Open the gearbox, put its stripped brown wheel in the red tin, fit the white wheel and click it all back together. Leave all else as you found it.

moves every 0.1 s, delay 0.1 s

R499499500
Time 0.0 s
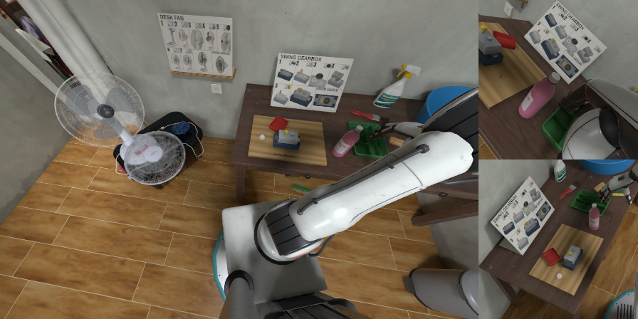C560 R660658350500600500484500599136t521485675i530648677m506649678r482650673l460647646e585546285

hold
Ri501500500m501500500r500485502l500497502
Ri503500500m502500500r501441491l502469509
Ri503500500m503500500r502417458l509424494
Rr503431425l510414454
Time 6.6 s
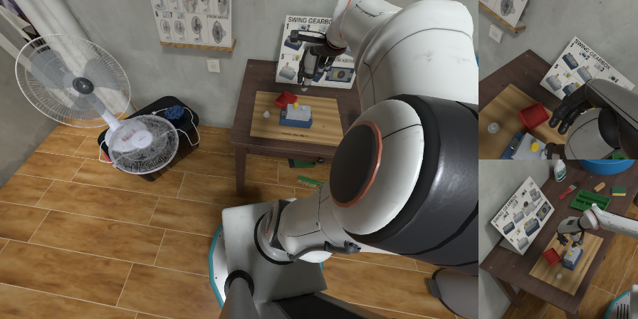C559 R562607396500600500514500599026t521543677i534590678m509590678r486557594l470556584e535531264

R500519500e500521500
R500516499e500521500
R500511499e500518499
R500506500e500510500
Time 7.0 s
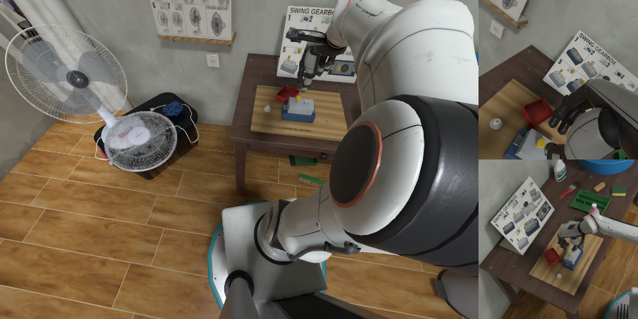C559 R560604395500600500514500599026t521543677i534590678m509590678r486557594l470556584e533529263

hold
hold
hold
hold
hold
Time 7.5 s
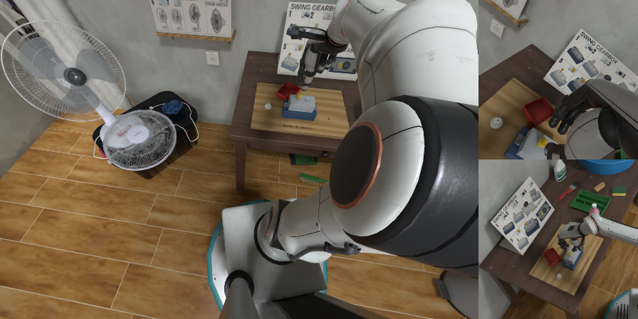C559 R563602396500600500515500599026t521543677i534590678m509590678r486557594l470556584e534528263

R500509499
R500519499
R499525499
R499524499500499500500
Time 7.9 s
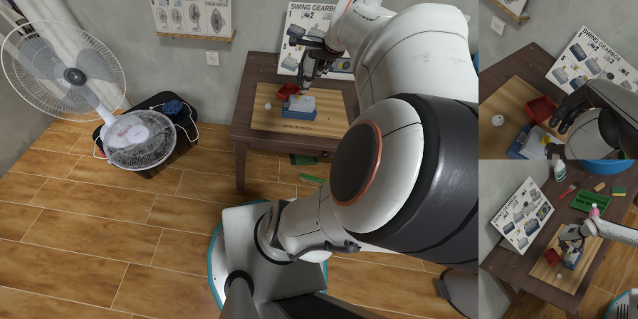C559 R563607395500600500515500599026t521543677i534590678m509590678r486557594l470556584e534528263

R500520499
R501513500
R500507500
hold
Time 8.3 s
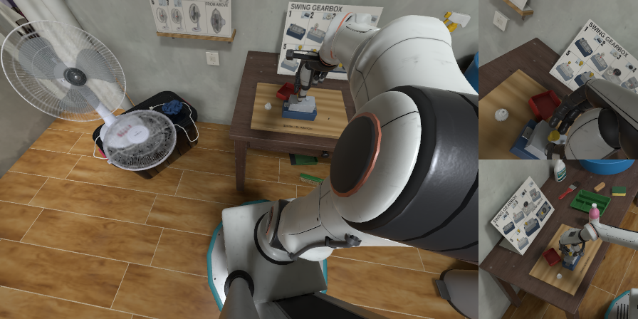C559 R562615395500600500514500599026t521543677i534590678m509590678r486557594l470556584e535528265

hold
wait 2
Rt500503500i500498500m500497500
R501499500500501500500t500505500i500495500m500494500
Rt500505500
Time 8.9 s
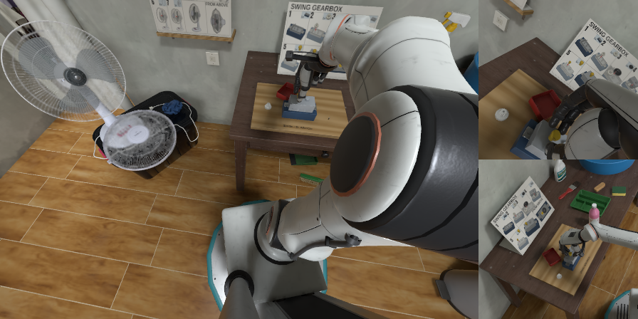C559 R562615395500600500515500599023t521545677i534589678m509588678r486557594l470556584e535528265

R501500500500500500500t500505500i500495500m500494500
Rt500504500i500495500m500499499
Rt500504500i500495500
Rt500501500i499499500m500497499
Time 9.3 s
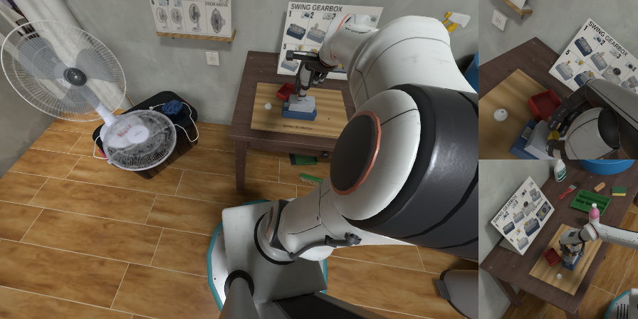C559 R563615396500600500515500599013t521550677i534583678m509585678r486557594l470556584e535528265

Rt501514495i498494497m500490496r499500498l500500498
Rt503526490i497488495m499485494r500500496l501500496
Rt503527489i498486494m499485493r500500496
Rm499485493r500500496l501501496
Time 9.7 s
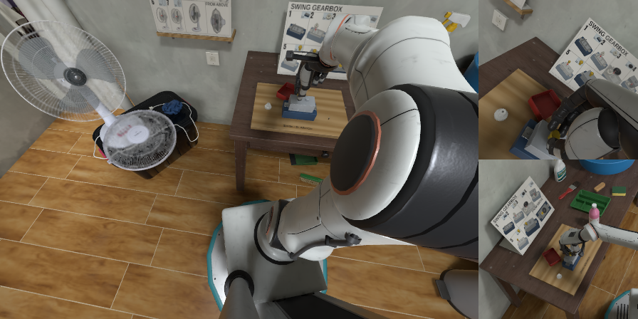C559 R563616395500600500515500599009t521552676i534582678m508583678r486557591l470556582e535528265

Rt503527489m500485493r500500496l501501496
Rr500500496
Rt503528489i496487495m499484493r500501496l500501497
Rt503529488r499501496l500501497
